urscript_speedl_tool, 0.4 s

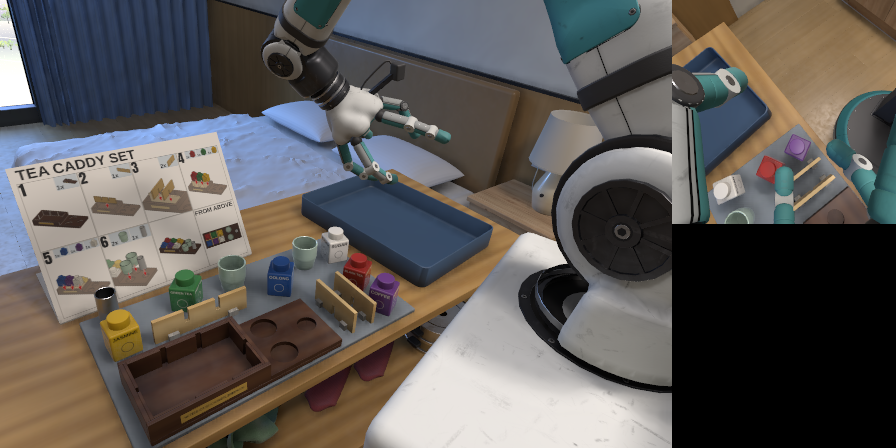R 125 299 746, 73 68 12, -53 67 -52, 84, tips 0 -57 147, 113 -36 129, 27 38 147, -27 38 147, -113 -36 129. Camera 651, 4 51 86, 100 -8 0

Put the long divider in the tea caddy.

speedl(in_tool([-0.072, 0.157, -0.161, -0.56, -0.01, 1.18]), a=5)
rq_move(173)
set_thumb([0.000, 0.031, 0.000])
set_index([0.000, 0.000, 0.000])
set_middle([-0.020, -0.028, 0.000])
set_ring([0.020, -0.028, 0.000])
set_little([0.000, 0.000, 0.000])
